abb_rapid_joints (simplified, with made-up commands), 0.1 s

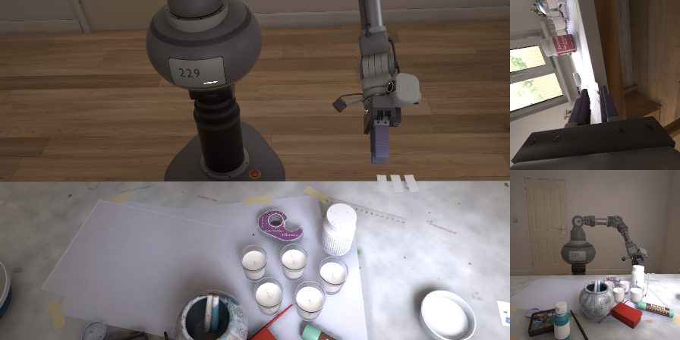R joints -97 84 -42 91 -67 30 68, 438 436 21, 94 -6 -34, -34 2 -94, 21. Torso joints 98. Camera 993 216 637, -64 -6 -77, -4 100 -5
MoveAbsJ [-96.8,84.4,-42.2,90.6,-66.9,30.4,68.1], v10, fine, tool0;
g_MoveTo 21.0;
Set_torso [98.3];

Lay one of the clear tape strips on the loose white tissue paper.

MoveAbsJ [-94.2,86.2,-42.6,87.5,-67.2,29.8,67.7], v150, fine, tool0;
g_MoveTo 17.0;
